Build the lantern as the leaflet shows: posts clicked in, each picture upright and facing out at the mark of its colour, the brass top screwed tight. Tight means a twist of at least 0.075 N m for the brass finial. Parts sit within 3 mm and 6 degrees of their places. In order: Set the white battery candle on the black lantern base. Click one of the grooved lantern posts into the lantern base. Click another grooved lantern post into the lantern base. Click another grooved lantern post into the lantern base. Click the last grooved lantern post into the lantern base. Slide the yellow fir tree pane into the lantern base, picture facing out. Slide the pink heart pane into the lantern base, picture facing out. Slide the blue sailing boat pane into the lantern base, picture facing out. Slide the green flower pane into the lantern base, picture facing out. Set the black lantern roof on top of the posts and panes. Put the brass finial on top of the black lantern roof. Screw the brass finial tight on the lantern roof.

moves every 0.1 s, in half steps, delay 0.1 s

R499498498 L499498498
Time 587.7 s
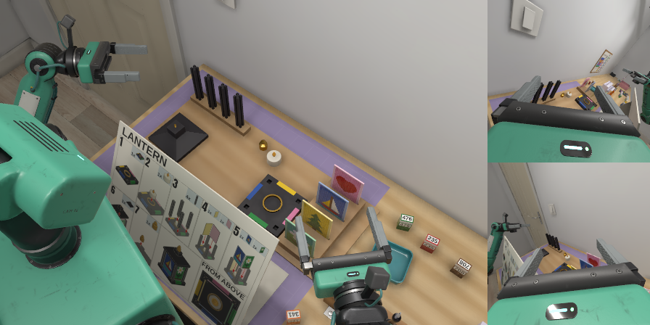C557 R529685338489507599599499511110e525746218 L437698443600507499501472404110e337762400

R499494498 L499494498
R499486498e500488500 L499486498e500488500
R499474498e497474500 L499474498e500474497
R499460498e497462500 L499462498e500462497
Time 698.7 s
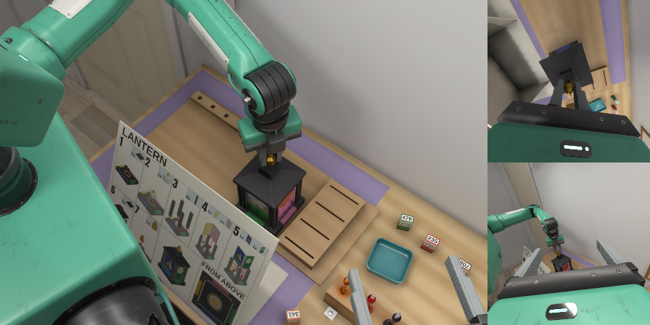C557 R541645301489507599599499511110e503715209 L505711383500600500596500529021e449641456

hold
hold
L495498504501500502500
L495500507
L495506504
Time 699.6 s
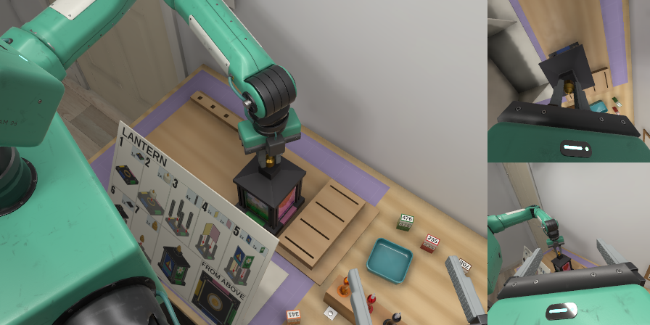C557 R541645301489507599599499511110e503715209 L505713383499600501596500529021e450642456

hold
hold
hold
L497502500
L497506500
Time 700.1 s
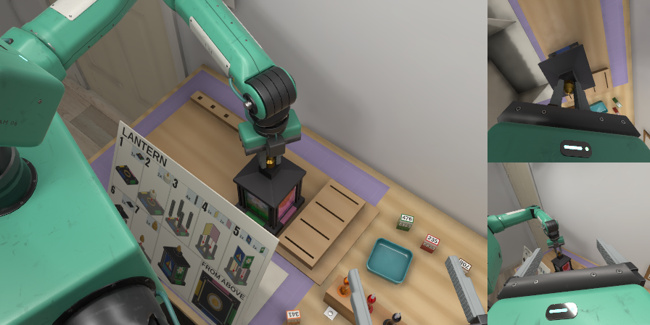C557 R541645301489507599599499511110e503715209 L505714383499600501596500529021e450642456

hold
hold
L496504501500548500505
L496504501500598500500
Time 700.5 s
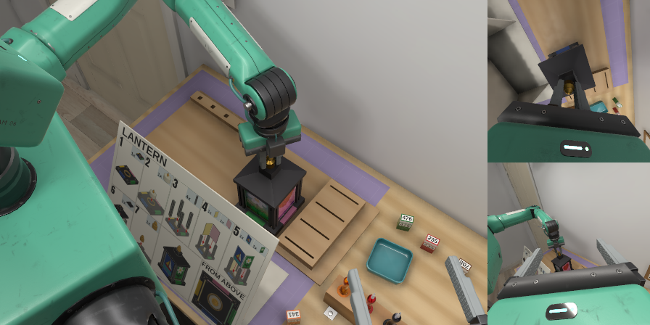C557 R541645300489507599599499511110e503715209 L505714383499600501597500525021e450643456

L496504501500618500500
L496504501500618500500
L496504501500618500500e500496500
L496504501500620500500
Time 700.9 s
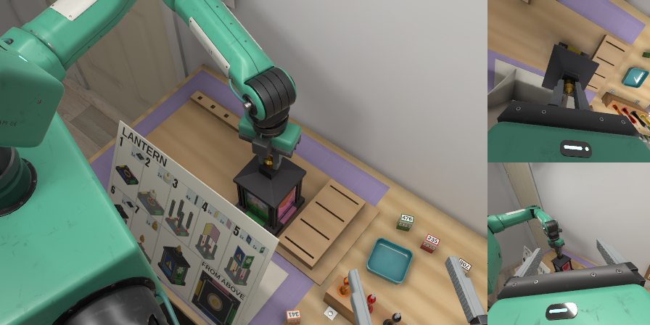C557 R541645300489507599599499511110e503715209 L505715383500600501583500444021e450643456

L496504501501620502500
L496504501500620503500
L496504501498618501500e500496500
L496504501500618500500
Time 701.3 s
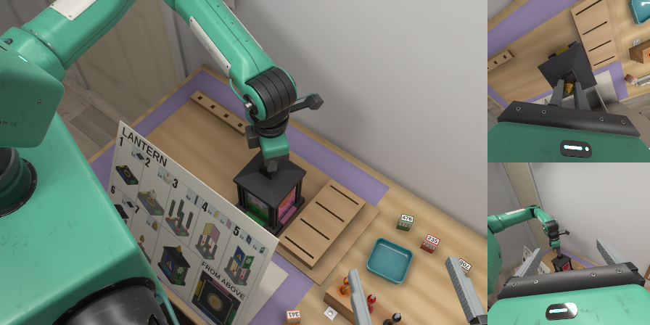C557 R541645300489507599599499511110e504715209 L505715383499600500509501400021e450642456

L496504501500620500500
L496504501500620500500
L496504501498620501500e502496499
L496504501498620501500
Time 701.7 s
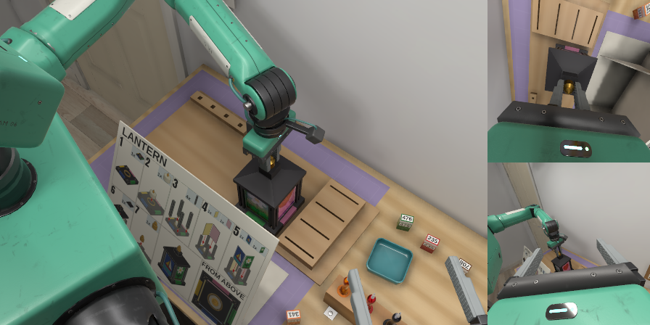C557 R541645300489507599599499511110e504715209 L505715383500600500430500429021e450641456

L496504501500620500500
L496504501500618500500
L496504501500618500500
L496502501500618500500e502494499
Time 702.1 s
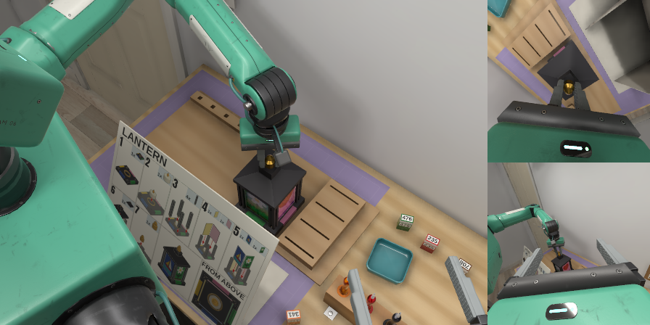C557 R541645300489507599599499511110e503715209 L505715383499600500400499509021e450640455

L496502501501620502500
L496502501501620502500
L497502503498620501500
L497502503498620501500e500498500
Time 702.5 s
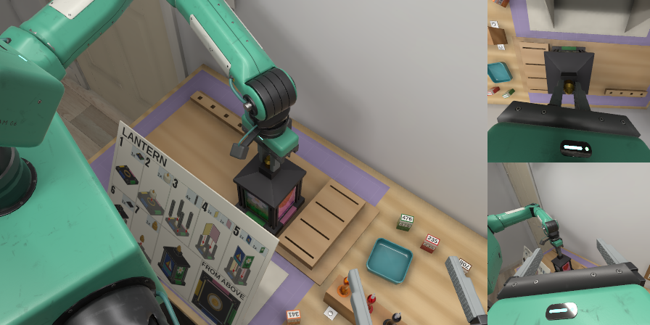C557 R541645300489507599599499511110e503715209 L505715383499600501443499582021e450639455

L496502501500618500500
L496502501500618500500
L498502501500620500500
L497502500500612500500e503496497
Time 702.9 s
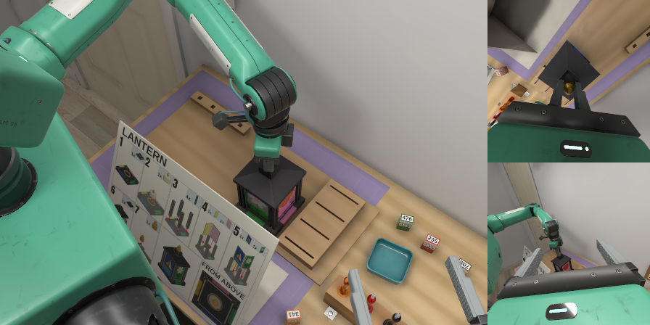C557 R541645300489507599599499511110e504715209 L505715383499600501527500596021e450638455

L496502501500570500500
L496500501500526500510
L497500500500506500508
hold
